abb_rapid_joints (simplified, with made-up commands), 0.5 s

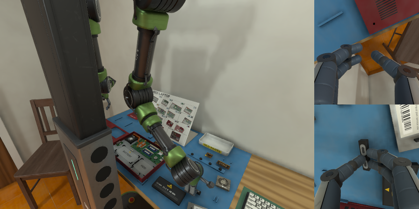R joints 100 -28 90 50 -83 60, 168 -353 32, 19 1 -98, -98 -7 -19, 2, tips 0 -10 145, 12 8 146, -12 9 145. L joints 51 2 81 -40 -91 -79, 264 561 107, 0 0 -100, -87 50 0, 15, tips 0 16 146, 12 -16 147, -12 -16 146. Torso joints 838. Base. Camera -275 -534 652, 67 61 -41, 67 -74 0
T_ROB_R: MoveAbsJ [100.0,-28.0,90.4,49.5,-83.0,60.0], v10, fine, tool0;
T_ROB_R: g_MoveTo 1.6;
T_ROB_R: Set_thumb [0.0,-10.4,144.8];
T_ROB_R: Set_index [11.5,8.2,145.9];
T_ROB_R: Set_middle [-11.5,8.6,145.3];
T_ROB_L: MoveAbsJ [51.1,2.4,81.5,-39.6,-90.9,-79.0], v10, fine, tool0;
T_ROB_L: g_MoveTo 15.2;
T_ROB_L: Set_thumb [0.0,16.5,145.6];
T_ROB_L: Set_index [11.5,-15.8,147.0];
T_ROB_L: Set_middle [-11.5,-15.9,146.4];
Set_torso [837.9];
Set_base [0.0,0.0,0.0];

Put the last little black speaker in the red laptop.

T_ROB_R: MoveAbsJ [88.7,-27.6,94.8,40.1,-97.0,56.4], v100, fine, tool0;
T_ROB_R: g_MoveTo 0.0;
T_ROB_R: Set_thumb [0.0,-4.9,142.4];
T_ROB_R: Set_index [11.5,3.8,144.4];
T_ROB_R: Set_middle [-11.5,6.2,144.5];
T_ROB_L: g_MoveTo 15.1;
T_ROB_L: Set_thumb [0.0,17.2,145.4];
T_ROB_L: Set_index [11.5,-15.5,146.9];
T_ROB_L: Set_middle [-11.5,-16.0,146.3];
